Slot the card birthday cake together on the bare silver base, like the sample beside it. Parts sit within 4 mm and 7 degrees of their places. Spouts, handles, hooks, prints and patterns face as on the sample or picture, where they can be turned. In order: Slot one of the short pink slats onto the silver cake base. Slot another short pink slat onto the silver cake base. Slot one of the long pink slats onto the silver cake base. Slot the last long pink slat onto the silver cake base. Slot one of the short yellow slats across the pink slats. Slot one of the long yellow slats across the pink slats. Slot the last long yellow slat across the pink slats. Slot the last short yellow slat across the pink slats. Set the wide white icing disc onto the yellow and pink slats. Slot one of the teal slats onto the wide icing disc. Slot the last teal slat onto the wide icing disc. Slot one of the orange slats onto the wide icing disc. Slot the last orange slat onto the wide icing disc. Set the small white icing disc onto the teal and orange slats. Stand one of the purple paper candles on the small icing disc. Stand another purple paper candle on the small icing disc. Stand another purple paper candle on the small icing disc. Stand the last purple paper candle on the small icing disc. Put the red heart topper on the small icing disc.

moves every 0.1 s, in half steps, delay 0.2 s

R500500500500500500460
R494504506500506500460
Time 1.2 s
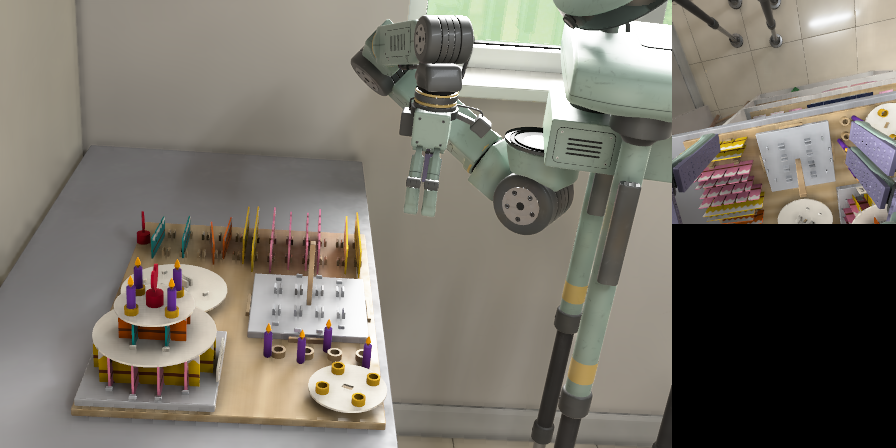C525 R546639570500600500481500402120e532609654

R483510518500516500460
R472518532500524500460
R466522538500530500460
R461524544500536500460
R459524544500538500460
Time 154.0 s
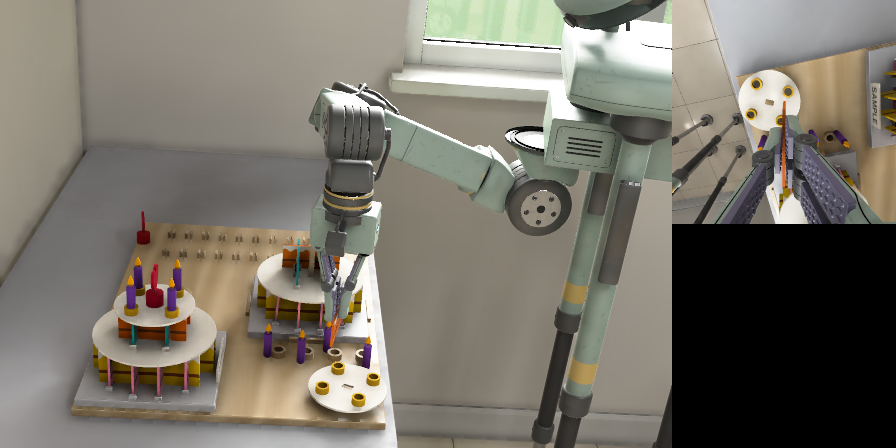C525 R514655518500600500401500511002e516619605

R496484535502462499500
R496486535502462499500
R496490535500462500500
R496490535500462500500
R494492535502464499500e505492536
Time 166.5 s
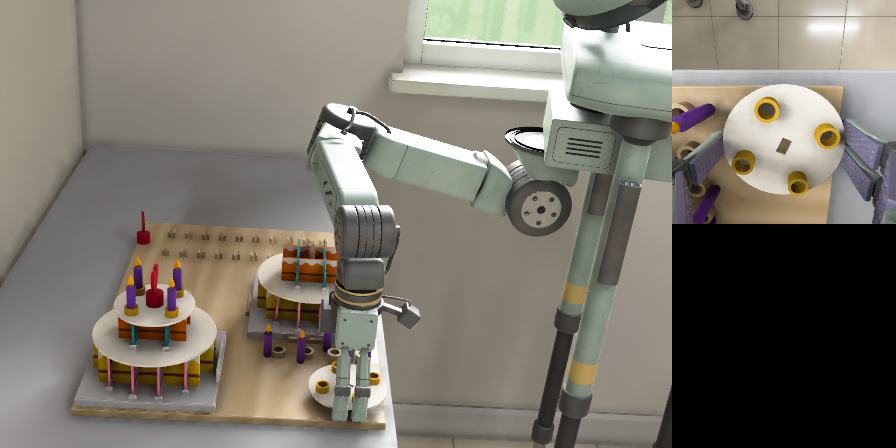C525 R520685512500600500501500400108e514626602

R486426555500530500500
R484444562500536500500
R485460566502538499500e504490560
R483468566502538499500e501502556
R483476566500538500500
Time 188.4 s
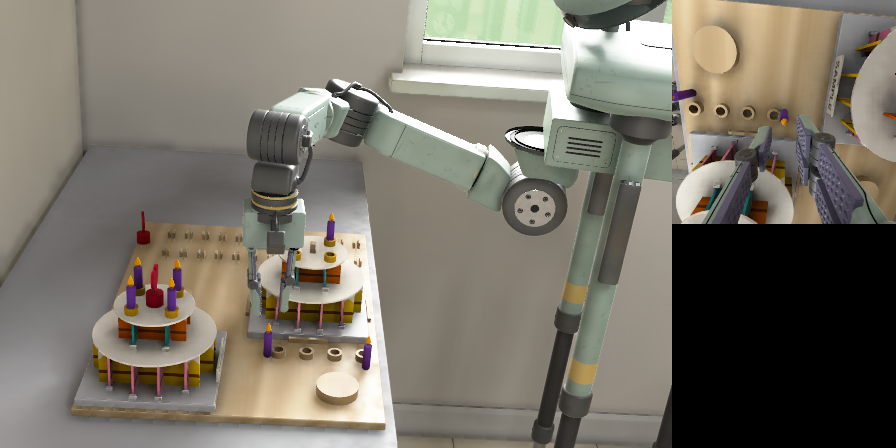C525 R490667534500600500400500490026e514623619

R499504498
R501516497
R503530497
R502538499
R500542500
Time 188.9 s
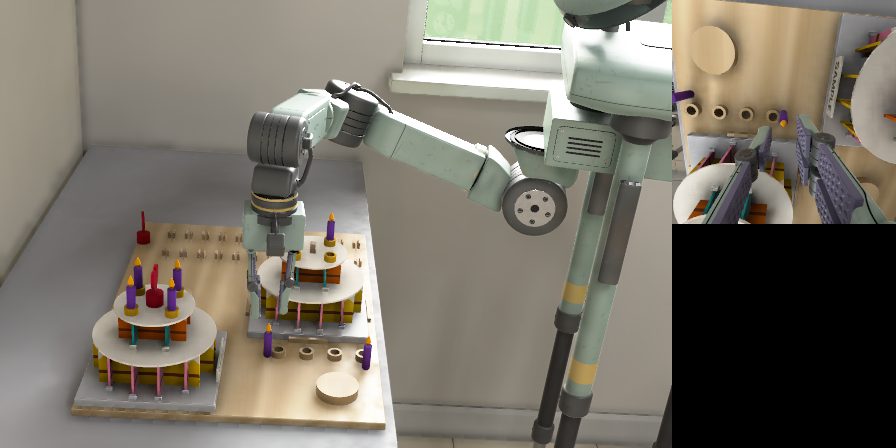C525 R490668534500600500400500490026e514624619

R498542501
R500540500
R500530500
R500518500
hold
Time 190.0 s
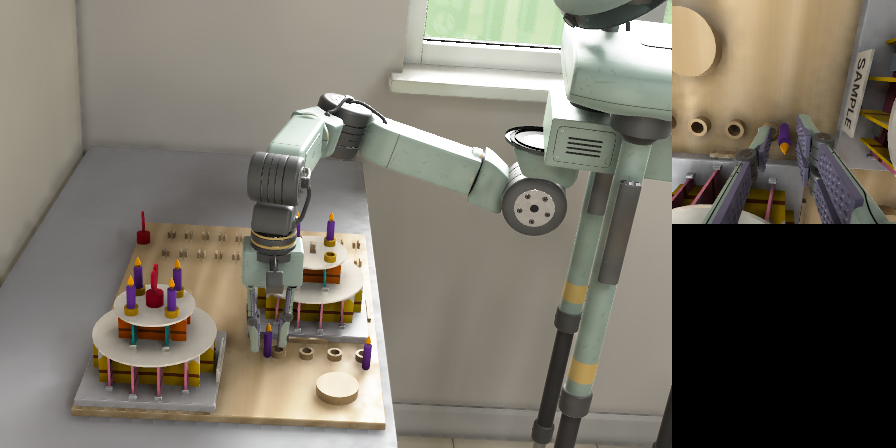C525 R490681533500600500400500490023e512630621

hold
hold
hold
hold
R500480500
R501458502
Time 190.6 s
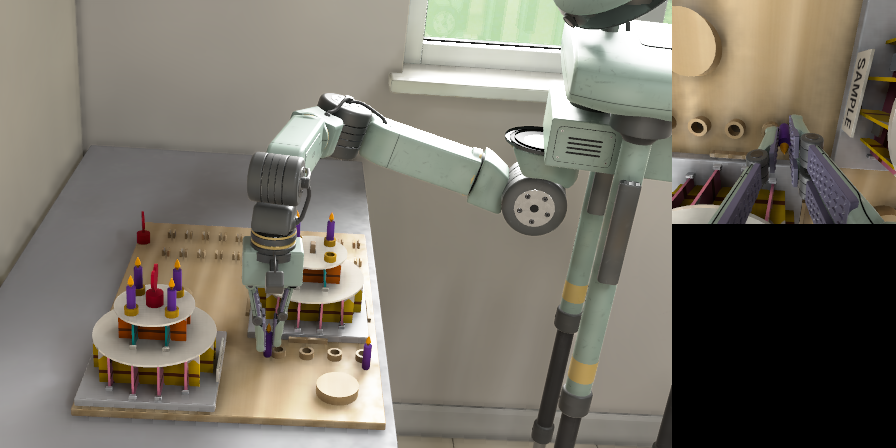C525 R490681533500600500400500490010e512630621

R507432508
R512418517
R523418533
R535426546
R543438556
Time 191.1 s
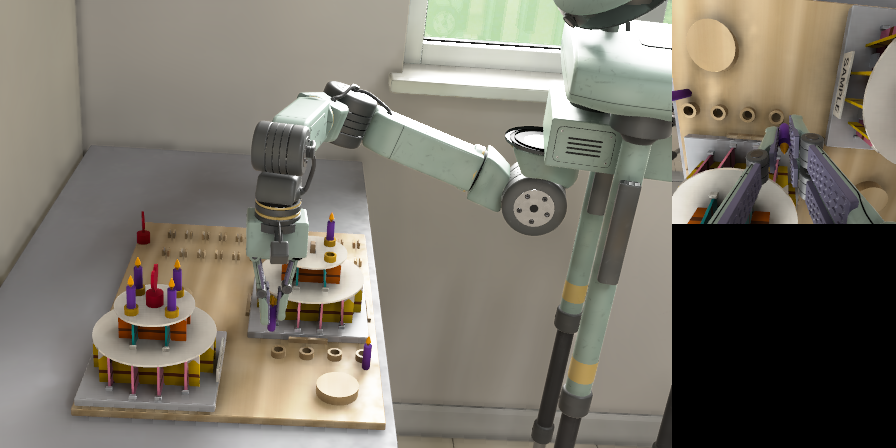C525 R492666536500600500400500490010e515621623

R547446563
R548454567
R548458567
R544472562
R539490553
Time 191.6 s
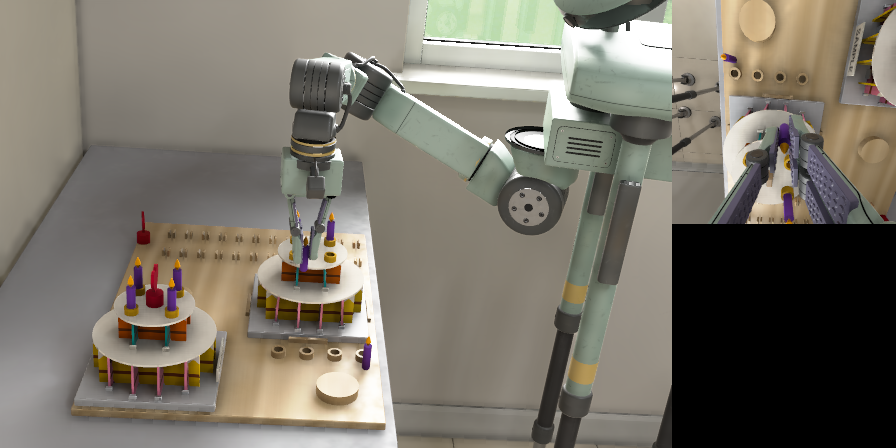C525 R504650552499600499400499490010e522614639

R525510532
R511520513
R504516505
R501506502
hold
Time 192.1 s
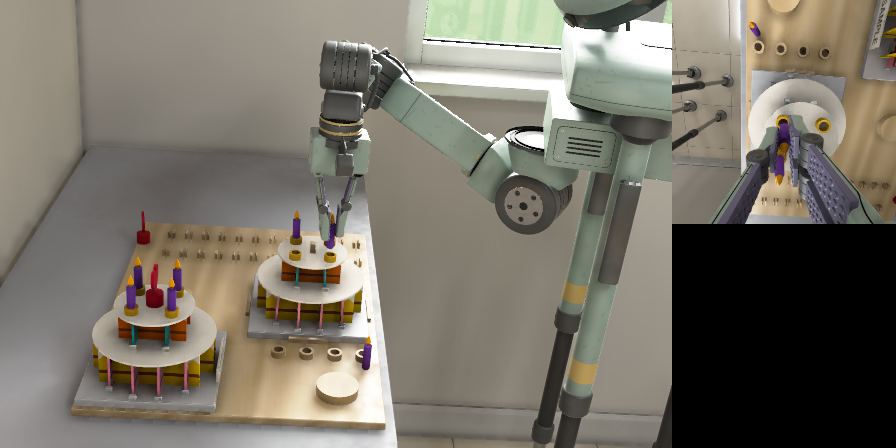C525 R512650562500600500400500490010e525615648

hold
R500504500
R500506500
R499510498501500497500
R499510498
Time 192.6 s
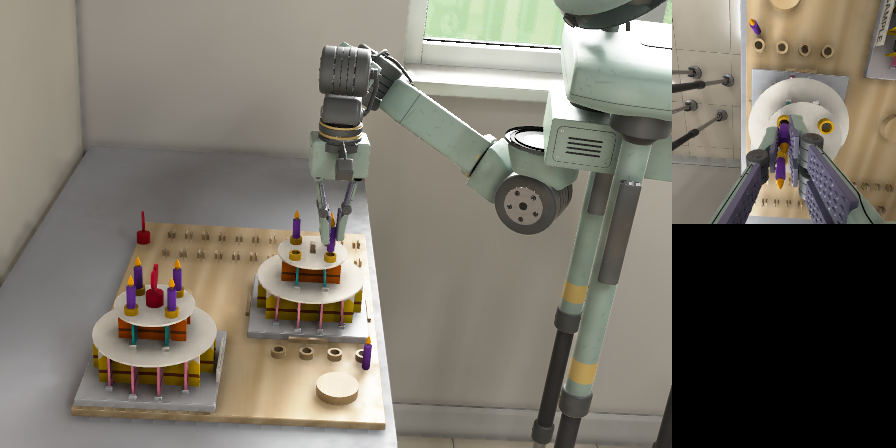C525 R512651562500600500400500490010e525615647

R500510500
R500510500
R500512500
R500512500
R501510502
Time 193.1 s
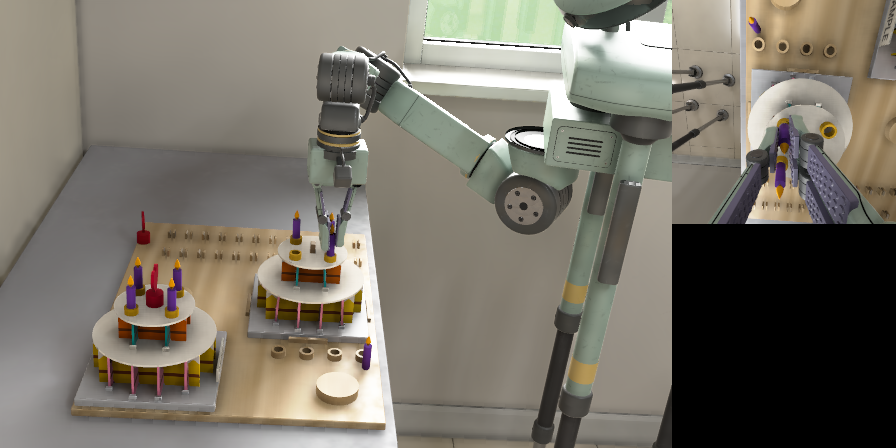C525 R512653562501600500400501490010e524616647

hold
hold
R500500500
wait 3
R500500500500500500512
hold
hold
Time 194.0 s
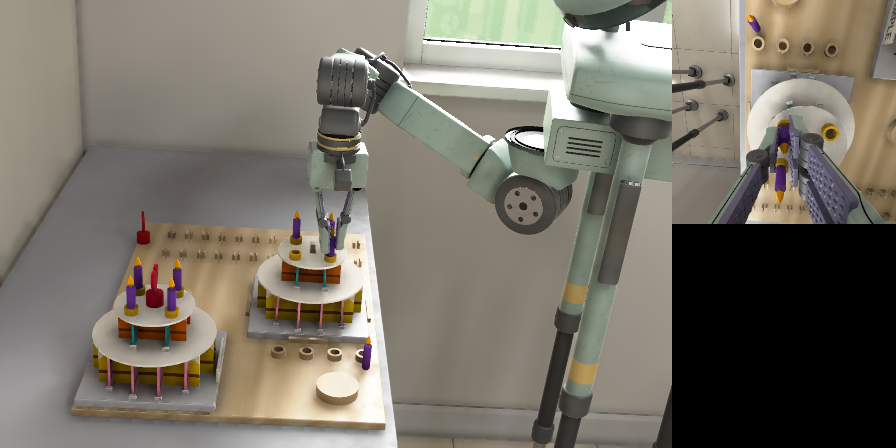C525 R512654562501600501400501490010e524617648

hold
hold
hold
R500480500
R500454500
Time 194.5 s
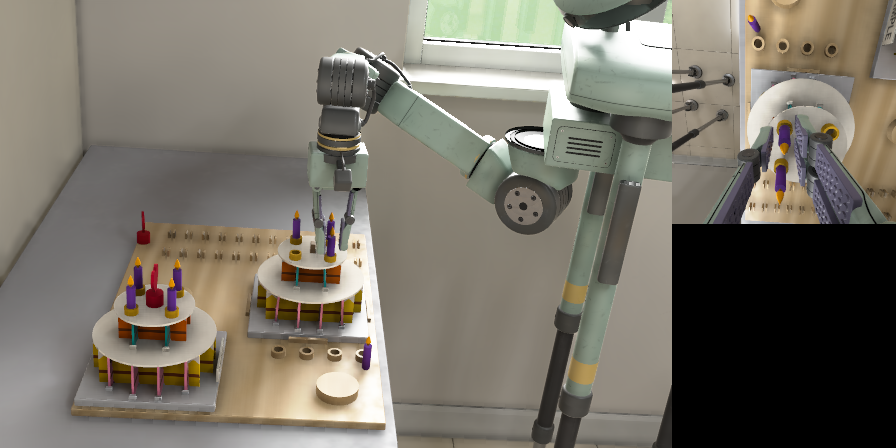C525 R512654562501600501400501490022e524617648

R503428495
R506418486500500500504
R519458461
R530512436
R532550429501500502500
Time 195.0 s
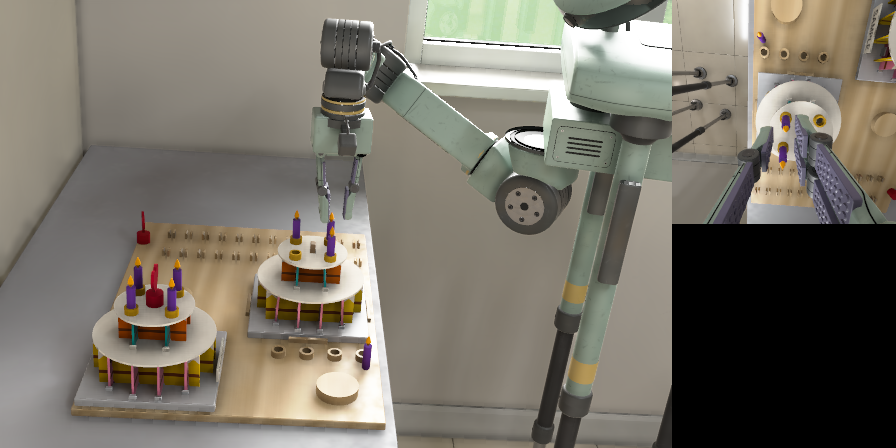C525 R514639558501600500400501490026e526609641

R532568429
R532574434
R532574435e469536449
R529570439e465552448
R525560446e474542451
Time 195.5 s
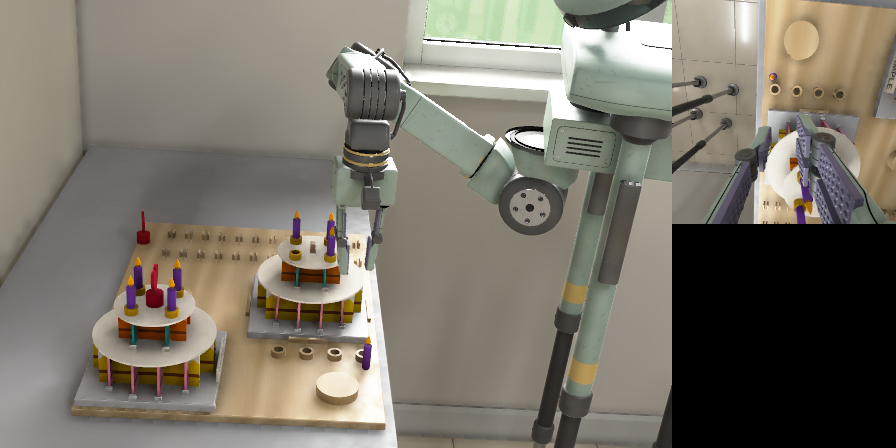C525 R522656539500600501400501490026e520613627

R519544461498500501500
R514528472
R507514487
hold
hold
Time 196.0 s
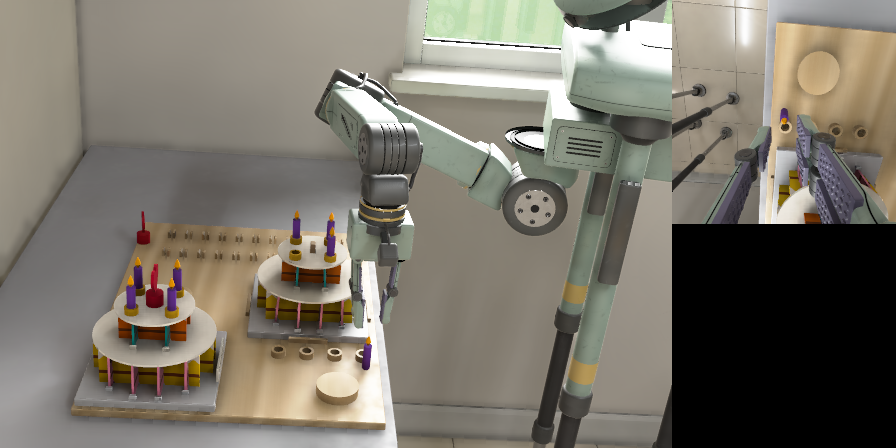C525 R527667530500600500400500490026e516619618

hold
R499514498
R499530498
R499540498
R500540500
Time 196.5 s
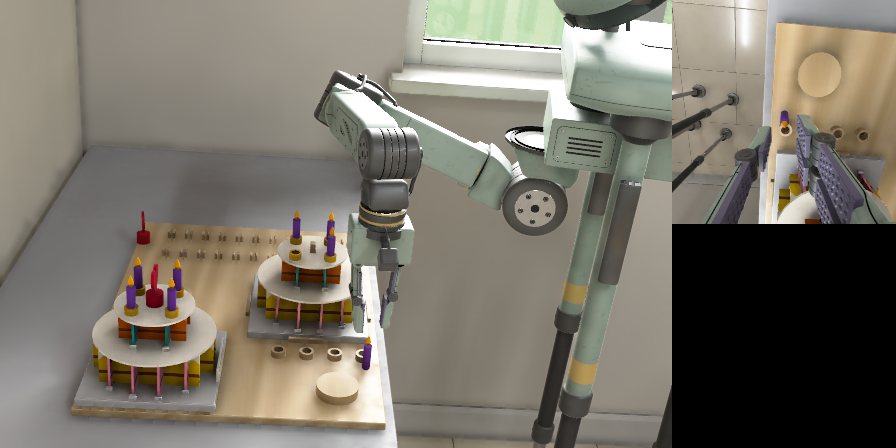C525 R527670529500600500400500490026e515620618

R500542500
R500538500
R500528500
R500518500
hold
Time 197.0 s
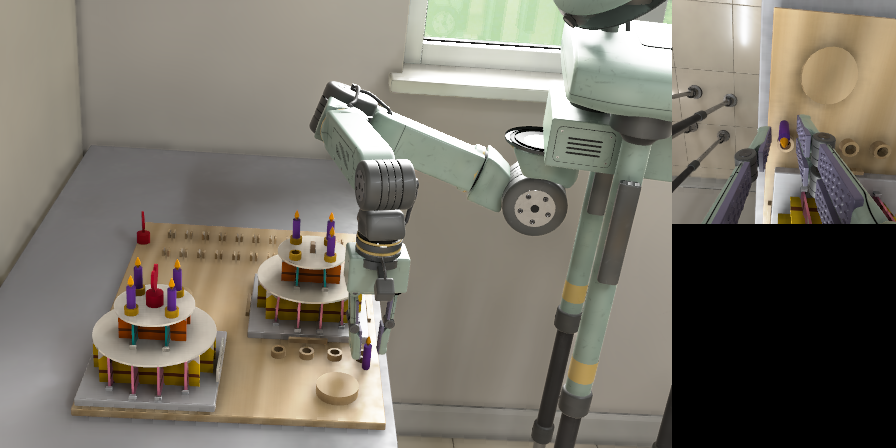C525 R527680529500600500400500490026e514625619

hold
R498500501501500502483
hold
R500500500
hold
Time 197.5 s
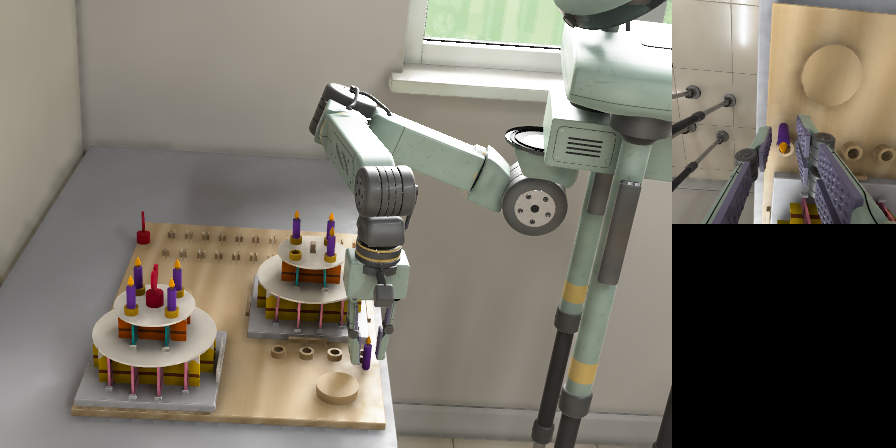C525 R527681529500600500400500490021e514625619

hold
hold
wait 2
R500476500
R499450503
R489428512
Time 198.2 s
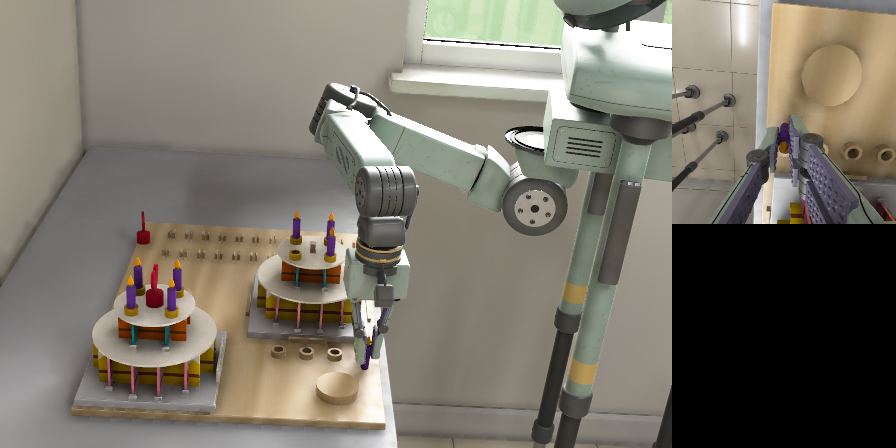C525 R527681529500600500400500490010e514624618

R477416526
R463416543
R452430555
R442442564
R438452570
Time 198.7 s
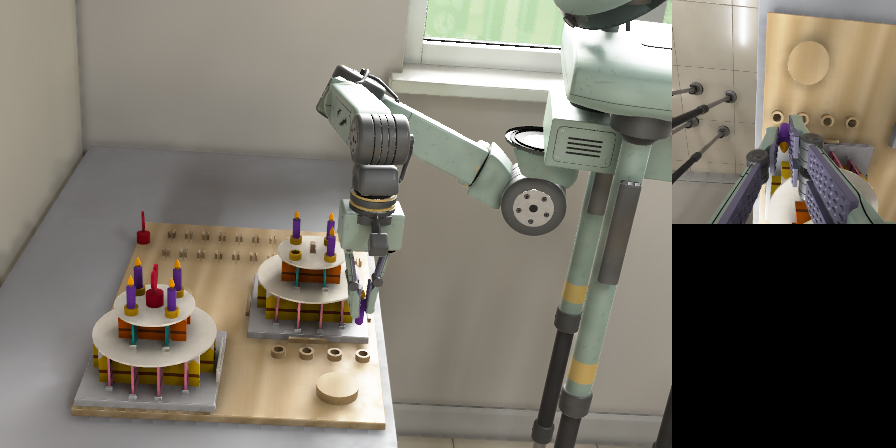C525 R521660536499600500400499490010e518617626

R435456573
R438462570
R442474564
R450488555500500500500
R469508535
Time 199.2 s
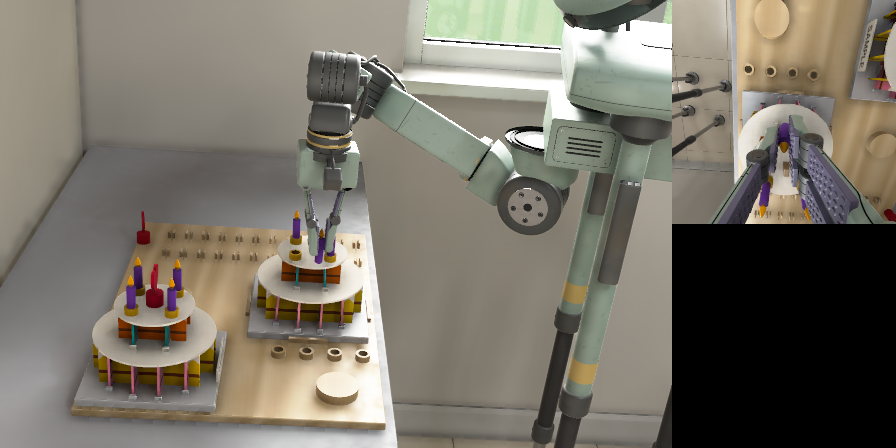C525 R506649553500600500400500490010e521616638

R483520518
R494518506
hold
hold
hold
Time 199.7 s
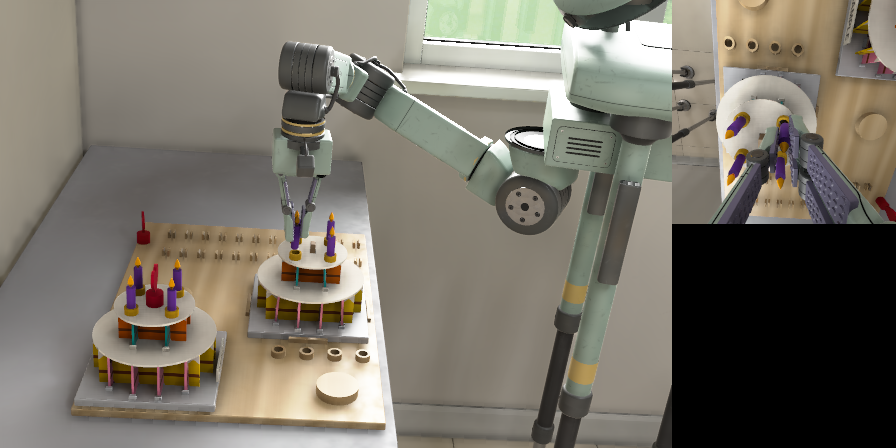C525 R498650562500600500400500490010e522619644

R502502499
R501506497501500497500
R501510497
R499510498
R500510500
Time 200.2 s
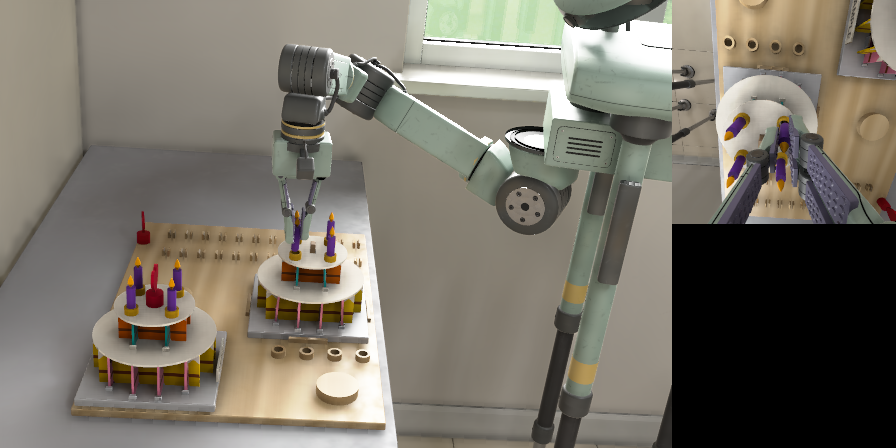C525 R498652561501600500400501490010e521619644

R501510502
R500510500
R498510501
R498510501
hold
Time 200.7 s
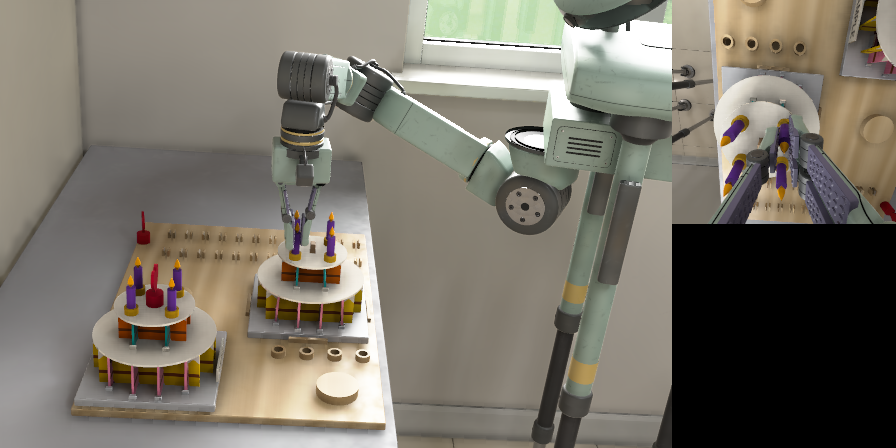C525 R498654561501600500400501490010e521620644

hold
R500502500
hold
R500502500500500500512
hold
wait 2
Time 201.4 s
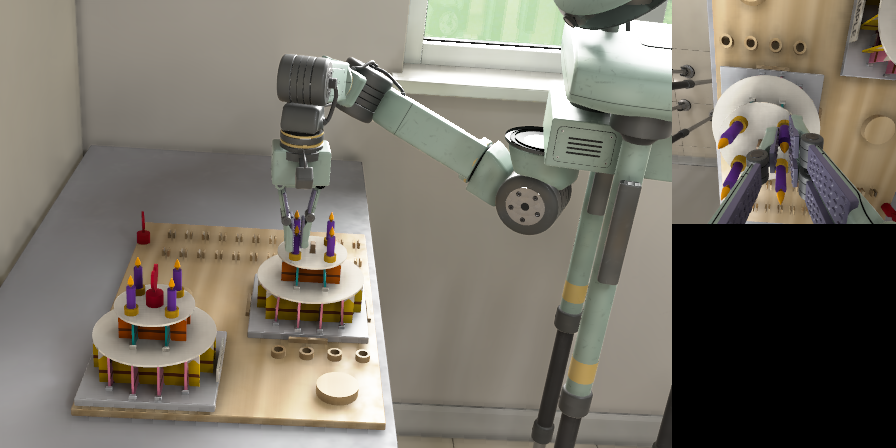C525 R498655562501600500400501490015e521621644

hold
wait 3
R500476500
R498448501
R493420504
R483412514
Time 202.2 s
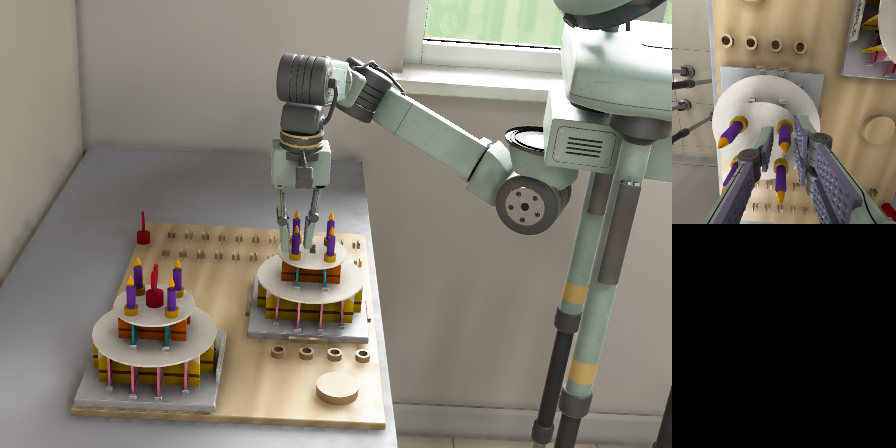C525 R498651562501600500400501490022e522618643

R460430533500498500500
R437466553500496500500
R422500564500496500500
R419522569e501514525
R422536566501498502500e506508525
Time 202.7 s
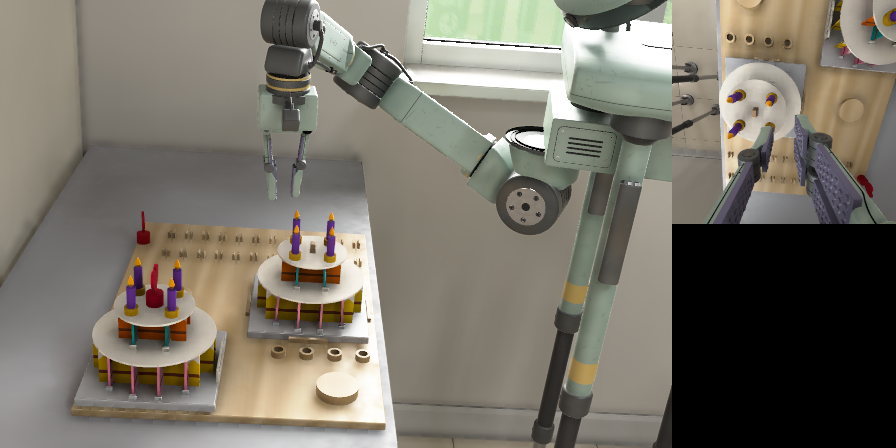C525 R488635570501600500401501488022e524614643

R422542564501496502500e503514522
R420544565
R424544564501498502500
R424544564501498502500
R424544564501496502500
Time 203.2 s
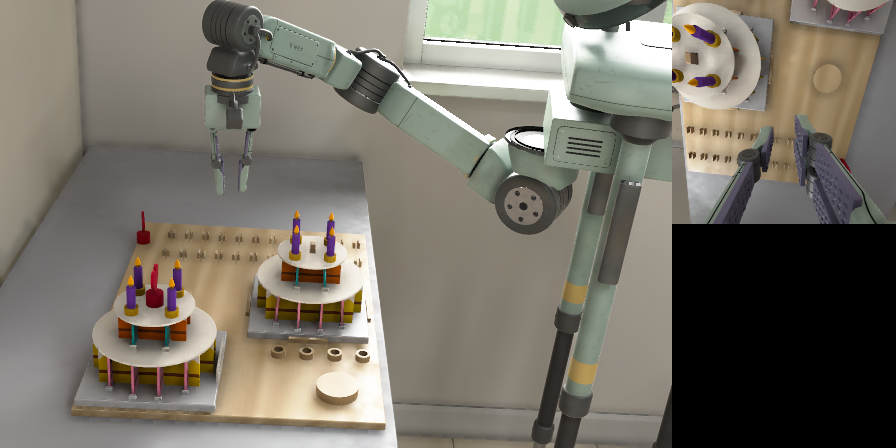C525 R466645588501600500401501486022e523619648

R422546564501496502500
R423546562
R425544561501498502500
R423544562501496502500
R426542559
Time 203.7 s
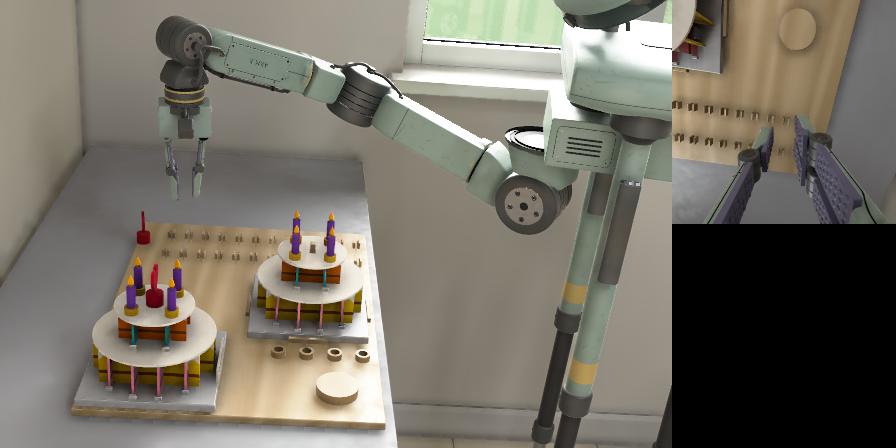C525 R446656605501600500401501483022e520625645

R436536551501498504500
R452528540
R466518525503498501500
R481510512503498501500
hold
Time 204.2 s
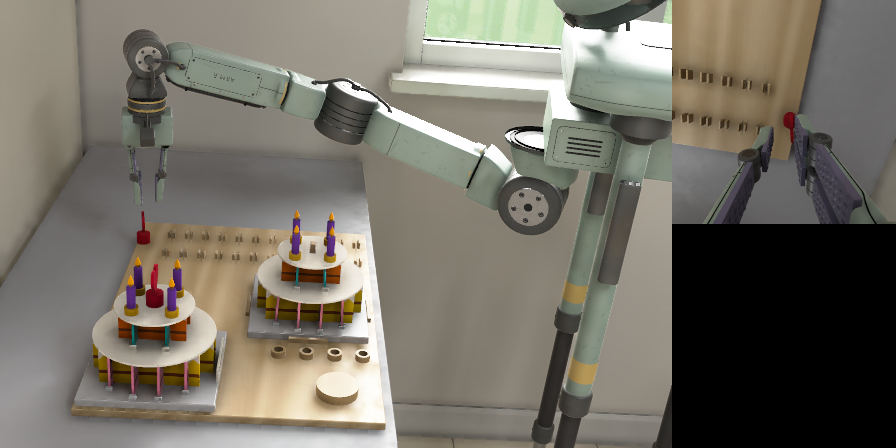C525 R430666619501600499402500481022e514629633

hold
hold
R499514498500492500500
R501528497500484500500
R499540498500488500500
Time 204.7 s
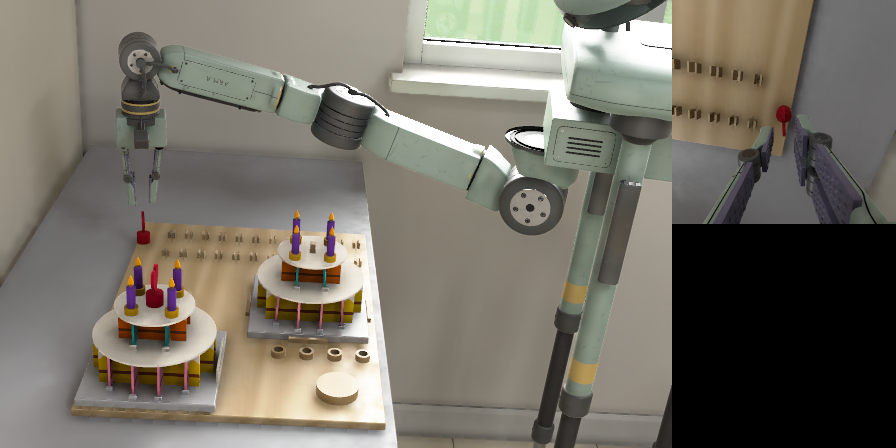C525 R428667620500600500402500480022e514630632

R500540500
R500534500
R500522500
R500510500
hold
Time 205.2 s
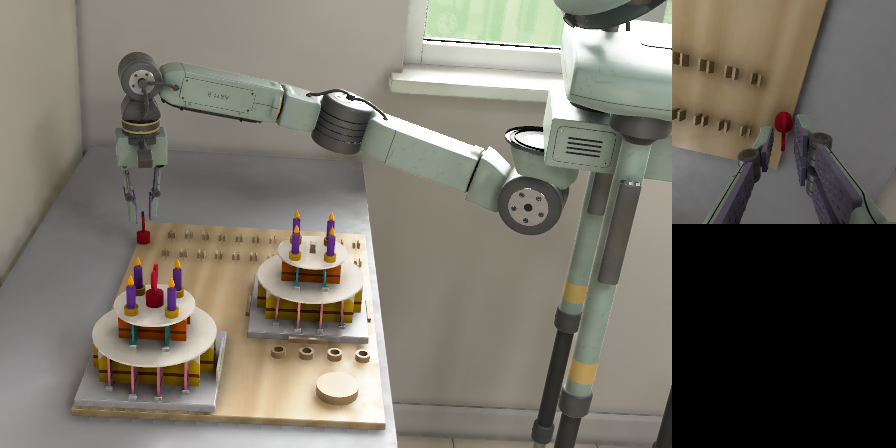C525 R428676619500600500404500473022e514634638

hold
R500500500500498500478
hold
hold
hold
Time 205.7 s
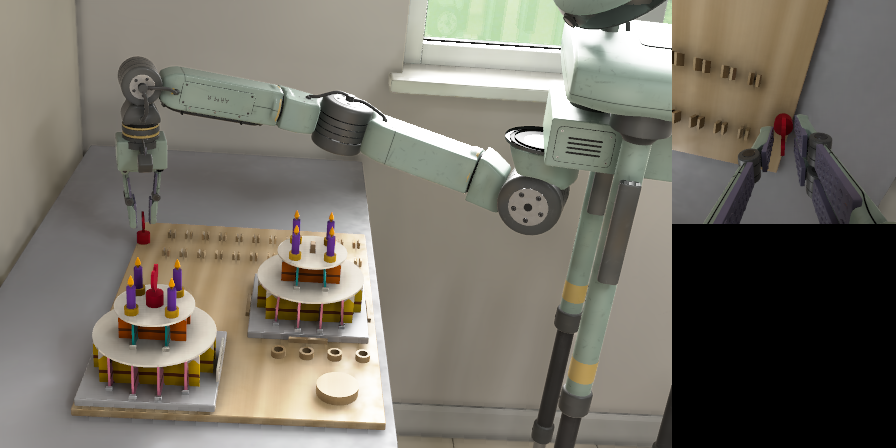C525 R428677619500600500404500472020e514635638

hold
hold
hold
hold
hold
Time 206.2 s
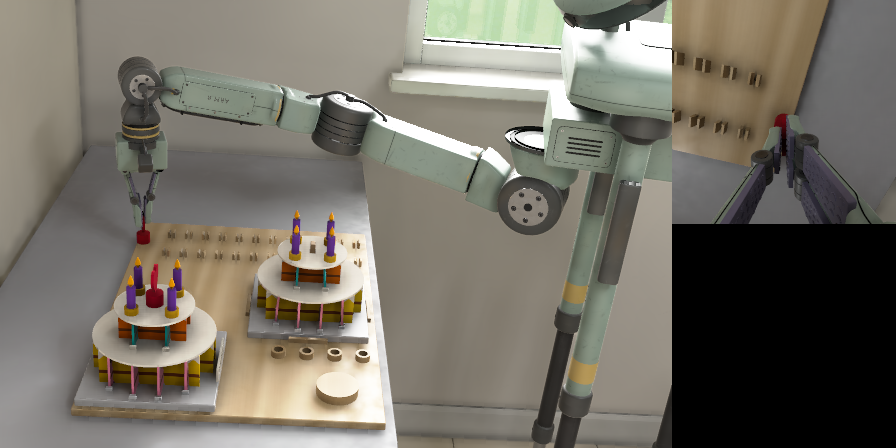C525 R428677619500600500404500472003e514635638

hold
R505476496
R512452492500502500500
R533432477500504500500
R554428464500506500500
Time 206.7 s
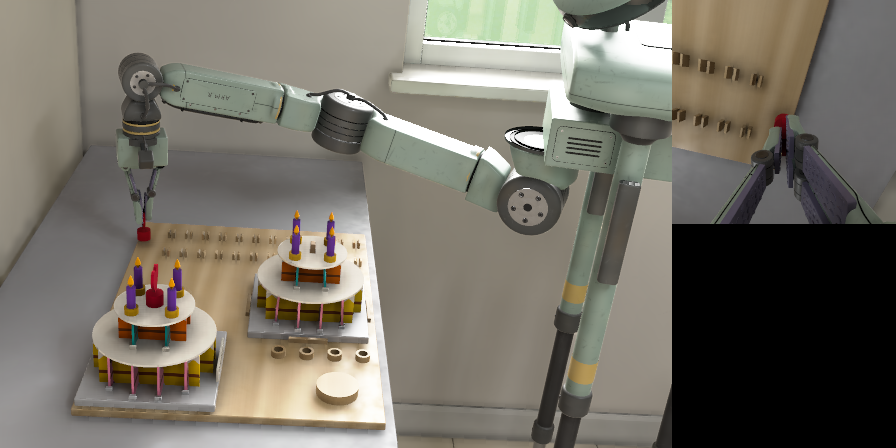C525 R429673619500600500404500473003e515634638

R568432456500506500500
R575440451497508499500
R580444448497508499500
R580448448499508498500
R581452445499508498500
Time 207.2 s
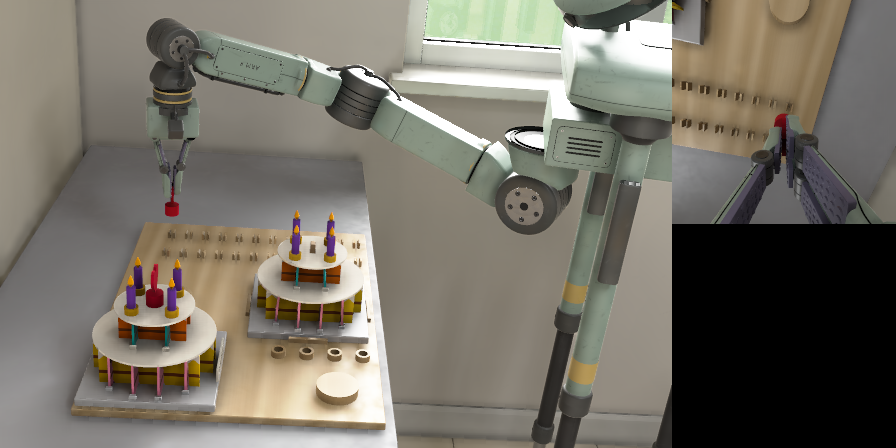C525 R447654607499600500402499479003e522623649

R583452443499508498500
R583452445499508496500
R585450444499508496500
R583452445499508498500
R583452445499508498500
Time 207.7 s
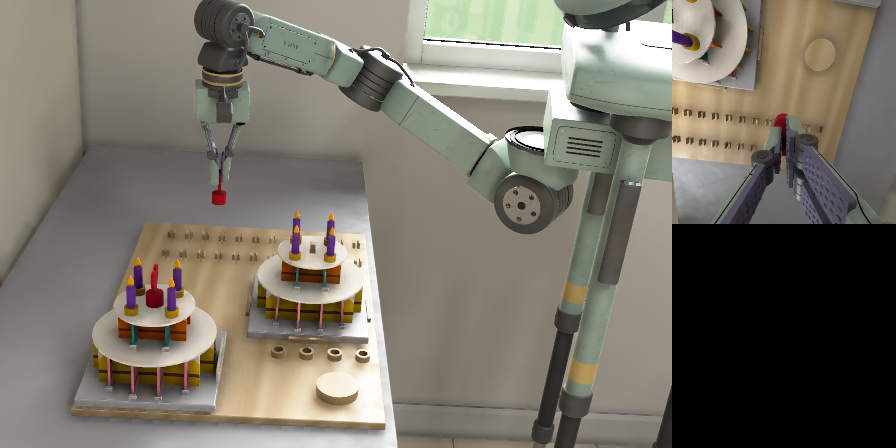C525 R469641592499600500401499486003e527615652

R583454443499508498500
R583458443497508499500
R583472443497508499500
R579488446499508498500
R567512454499506498500
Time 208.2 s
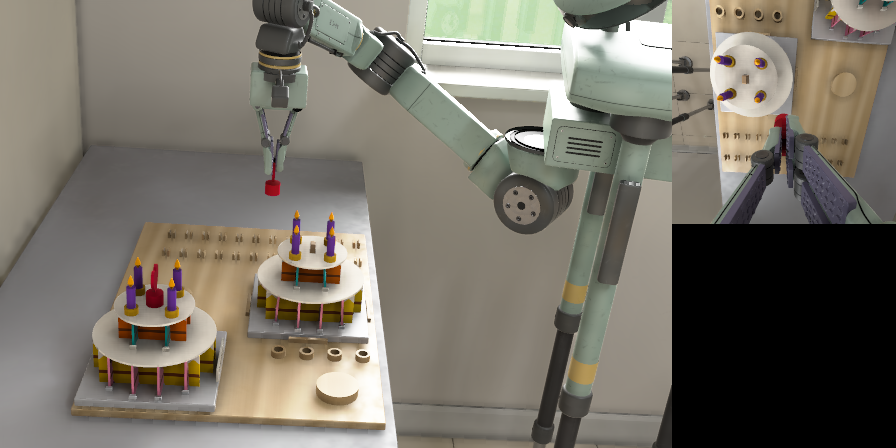C525 R489630579499600500400499493003e530608650

R549534468499504498500
R533552477497504499500
R519558486
R508554493
R504542499
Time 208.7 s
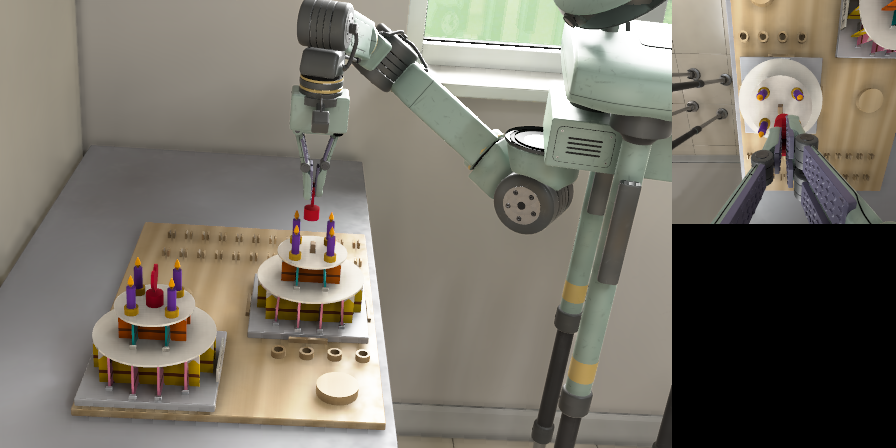C525 R504638569499600500400499498003e531606649

R502522499
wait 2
R500500500
R500504500
R500508500
R499510498
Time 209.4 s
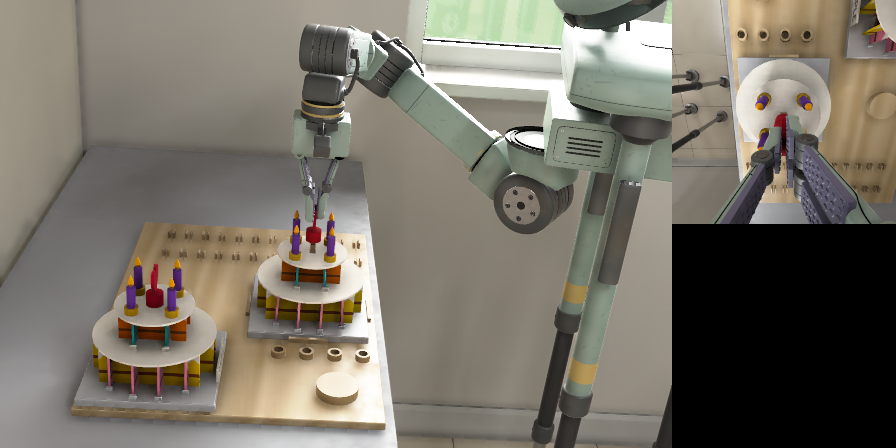C525 R505645568500600500400500498003e530610652

R499510498
R500510500
R500510500
R500510500
R500510500
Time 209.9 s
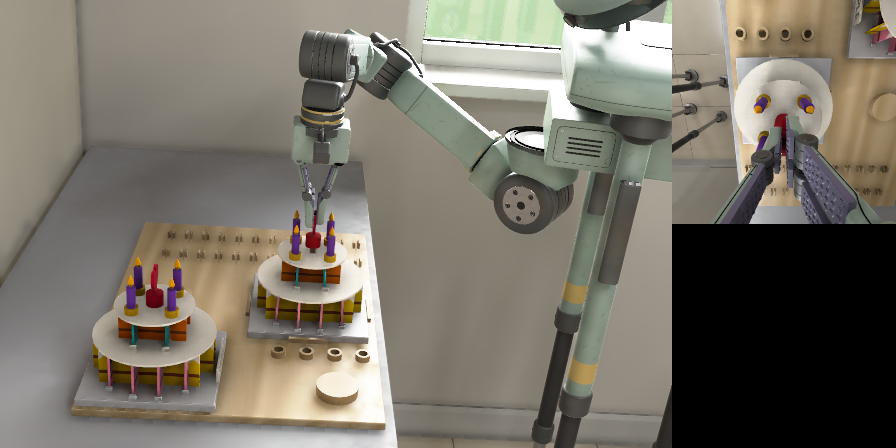C525 R505648568500600500400500498003e529611652

R500510500
R500508500
R500506500
hold
hold
